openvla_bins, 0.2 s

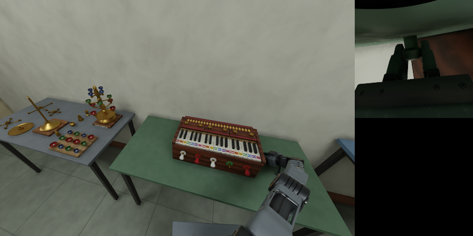R 585 261 901, -40 0 92, -87 31 -38, 25. Base. Camera 792, 0 -79 -62

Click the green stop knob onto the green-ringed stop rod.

128 124 125 128 128 128 0 128 128 128
